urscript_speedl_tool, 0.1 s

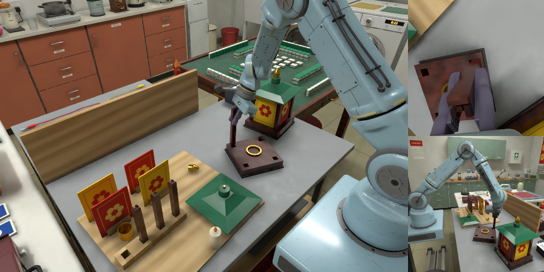R 90 525 801, -39 91 -15, -30 3 95, 15. Base. Camera 665, -1 60 80, 100 2 0

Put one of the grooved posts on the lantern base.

speedl(in_tool([-0.007, 0.003, 0.026, 0.00, 0.00, 0.00]), a=5)
rq_move(255)
set_base([0.000, 0.000, 0.00])
